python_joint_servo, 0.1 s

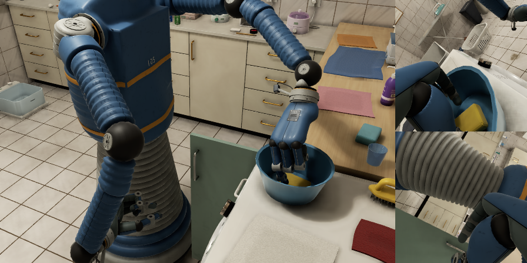R joints 71 31 -14 84 -115 100 -105, 327 -356 658, 64 75 -14, -76 65 0, 14, tips 27 48 198, 28 104 200, 11 71 119, -18 65 106. L joints 103 -16 36 41 6 -44 -93, 789 -240 926, 27 -7 -96, 21 98 -1, 45, tips 26 -26 198, 26 -124 199, 11 -70 119, -18 -65 107. Torso joints 269. Camera 912 -1199 1669, -36 76 -54, 90 43 0
right.servo_j([1.240, 0.542, -0.243, 1.467, -2.010, 1.746, -1.835])
right.gripper.move(0.014)
right.move_thumb(0.027, 0.048, 0.198)
right.move_index(0.028, 0.104, 0.200)
right.move_middle(0.011, 0.071, 0.119)
right.move_ring(-0.018, 0.065, 0.106)
left.servo_j([1.805, -0.276, 0.629, 0.717, 0.106, -0.762, -1.621])
left.gripper.move(0.045)
left.move_thumb(0.026, -0.026, 0.198)
left.move_index(0.026, -0.124, 0.199)
left.move_middle(0.011, -0.070, 0.119)
left.move_ring(-0.018, -0.065, 0.107)
torso.move(0.269)

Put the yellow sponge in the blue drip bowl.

right.move_thumb(0.027, 0.048, 0.197)
left.servo_j([1.895, -0.263, 0.641, 0.757, 0.114, -0.800, -1.582])
left.move_thumb(0.026, -0.025, 0.198)
left.move_index(0.026, -0.123, 0.199)
left.move_ring(-0.018, -0.065, 0.106)
